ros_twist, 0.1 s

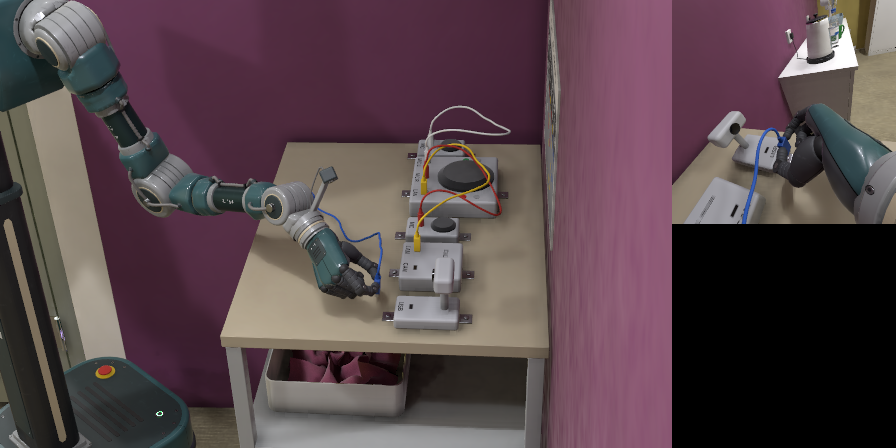R 222 -761 863, 51 -64 -58, -77 -63 3, 6, tips 18 32 107, 18 61 108, 6 45 62, -10 43 56, -22 42 51. Base. Camera -860 -1865 1981, 56 63 -54, 72 -70 -6

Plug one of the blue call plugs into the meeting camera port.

twist: {linear: {x: 0.009, y: -0.006, z: -0.015}, angular: {x: -0.01, y: -0.01, z: -0.05}}
gripper: {position: 0.000}
thumb: {thumb_x: 0.000, thumb_y: 0.000, thumb_z: 0.000}
index: {index_x: 0.000, index_y: 0.000, index_z: 0.000}
middle: {middle_x: 0.000, middle_y: 0.000, middle_z: 0.000}
ring: {ring_x: 0.000, ring_y: 0.000, ring_z: 0.000}
little: {little_x: 0.000, little_y: 0.000, little_z: 0.000}
cmd_vel: {linear: {x: 0.000, y: 0.000}, angular: {z: 0.00}}
